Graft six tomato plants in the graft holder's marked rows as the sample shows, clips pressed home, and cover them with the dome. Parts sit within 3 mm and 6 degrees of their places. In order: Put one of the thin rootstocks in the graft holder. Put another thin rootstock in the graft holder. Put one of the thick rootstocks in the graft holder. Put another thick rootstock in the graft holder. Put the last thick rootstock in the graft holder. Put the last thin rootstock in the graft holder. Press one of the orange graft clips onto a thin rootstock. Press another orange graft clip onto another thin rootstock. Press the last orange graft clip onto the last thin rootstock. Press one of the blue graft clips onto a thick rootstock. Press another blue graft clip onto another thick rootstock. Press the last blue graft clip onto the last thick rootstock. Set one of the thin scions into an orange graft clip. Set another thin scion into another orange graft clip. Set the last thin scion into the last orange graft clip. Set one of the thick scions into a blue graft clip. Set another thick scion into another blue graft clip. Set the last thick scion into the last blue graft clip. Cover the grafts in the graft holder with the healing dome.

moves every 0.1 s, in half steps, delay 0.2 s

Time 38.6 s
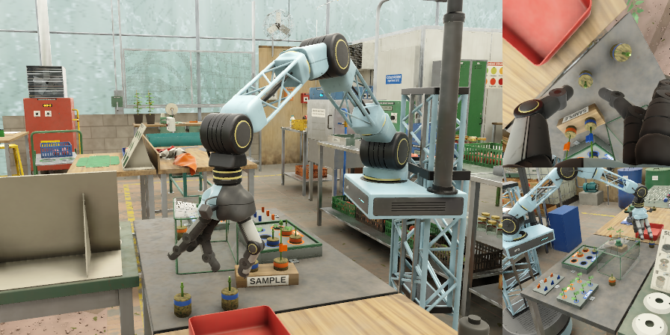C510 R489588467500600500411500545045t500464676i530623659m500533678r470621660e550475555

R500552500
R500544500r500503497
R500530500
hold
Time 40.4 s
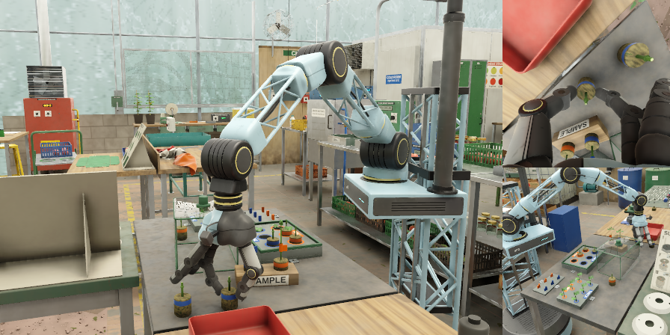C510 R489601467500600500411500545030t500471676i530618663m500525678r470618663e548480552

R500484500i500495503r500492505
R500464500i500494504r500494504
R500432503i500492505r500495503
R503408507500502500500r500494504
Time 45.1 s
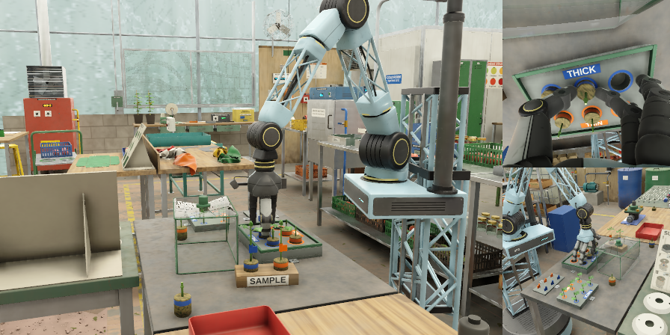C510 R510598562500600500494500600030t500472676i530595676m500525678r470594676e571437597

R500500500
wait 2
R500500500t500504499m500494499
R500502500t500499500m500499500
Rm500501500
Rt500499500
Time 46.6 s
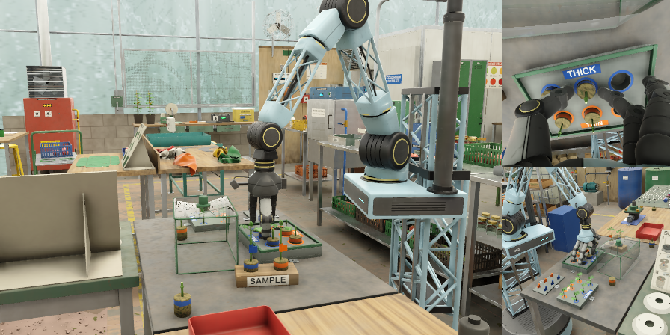C510 R510598562500600500494500600044t500465676i530608669m500532678r470608669e572437597

R482406463i500508494
R474414443i500504496r500503497
R465430424r500501499
R462444412
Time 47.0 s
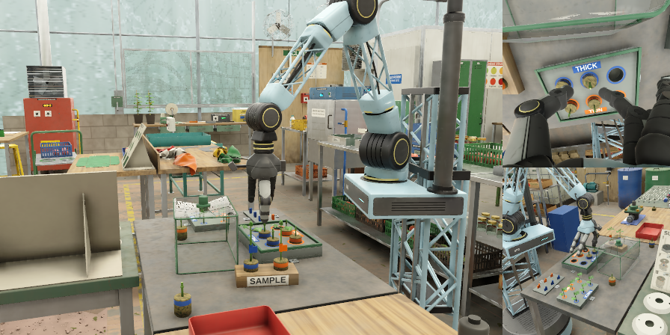C510 R509582559500600499494501600045t500465676i530623659m500533679r470623658e580433601

R456458406i500503497r500501499
R454468402500496500500i500503497
R456478399500492500500i500503497
R456482399500490500500
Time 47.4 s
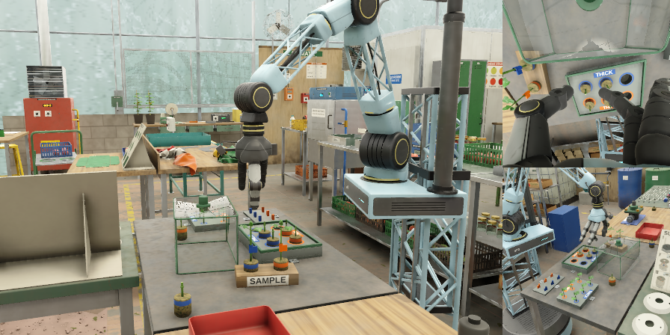C510 R501570542500600500494500600045t500465676i530619662m500533678r470624657e578435597

R455488397499488502500i500506495
R454492399499488502500i500507494
R455496397497486500500i500505496
R455498397497486500500i500503497
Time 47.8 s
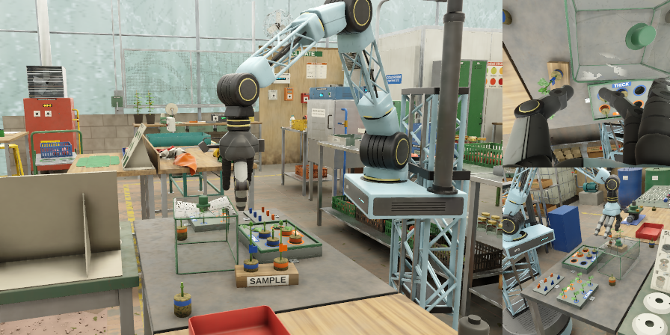C510 R492565521500600501487499599045t500465676i530619662m500533678r470624657e571442585

R455502397497486500500
R455506397499488502500
R456510399499488502500
R456514399499486502500
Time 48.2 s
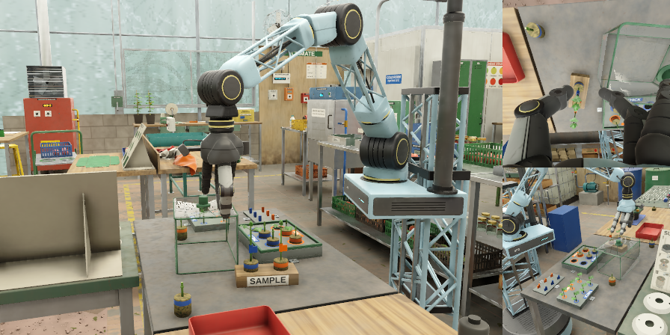C510 R483565500501600500478500598045t500465676i530624658m500533678r470624657e561453573

R455522400497484500500
R456530403497484500500
R460542411497484500500
R466552420499484502500
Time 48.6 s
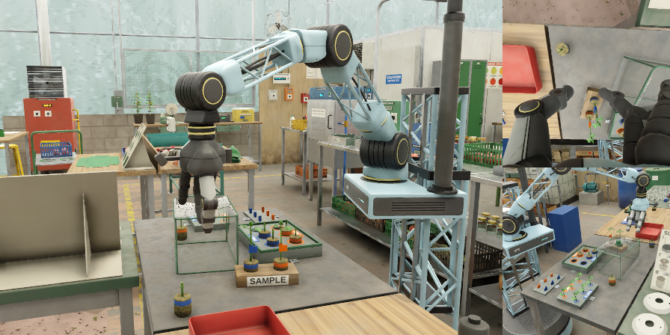C510 R474567480501600501468500595045t500465676i530625657m500533678r470624657e551470559

R473566437499488502500
R481576457499492502500
R489564480497496500500
R495542494497498500500
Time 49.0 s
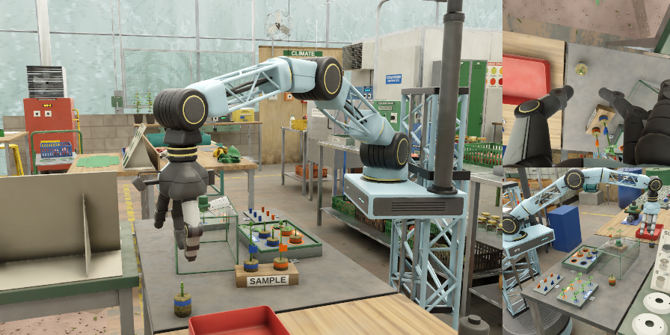C510 R467577463501600501458499591045t500465676i530625657m500533678r470624657e543492547

R498520499
hold
hold
hold
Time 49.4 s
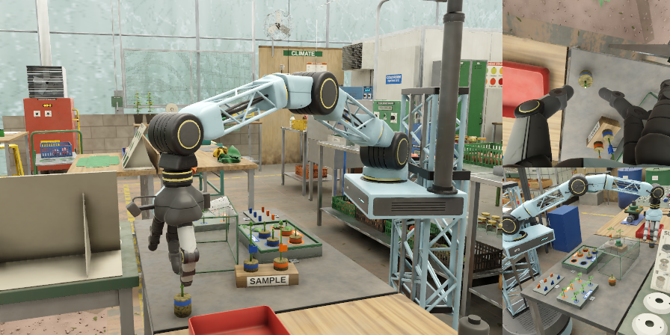C510 R465587460501600500457500590045t500465676i530625657m500533678r470624657e541499545

R500500503
hold
hold
hold
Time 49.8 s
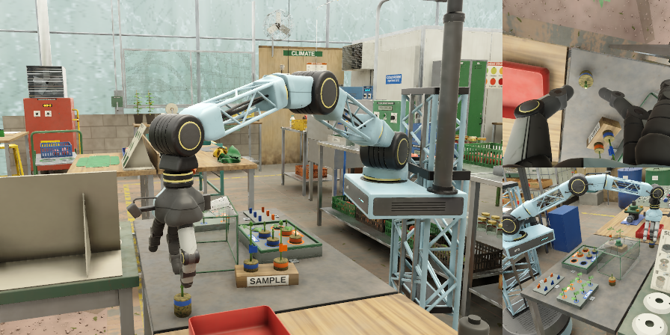C510 R465588460500600500457500590045t500465676i530625657m500533678r470624657e541499545

hold
R498514499t500501500m500499500
R498532499
R500548500
R502552501
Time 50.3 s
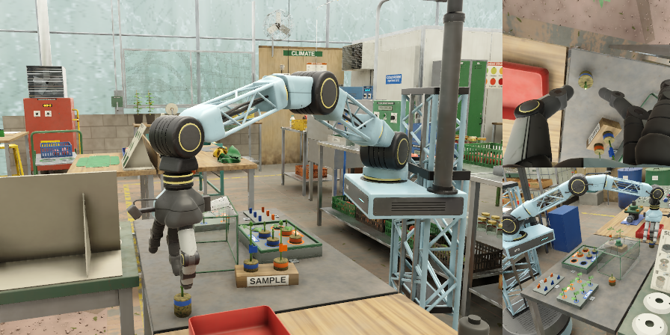C510 R465589460500600500457500590045t500465676i530625657m500533678r470624657e541499545

R502542501
R500530500
R500514500
hold
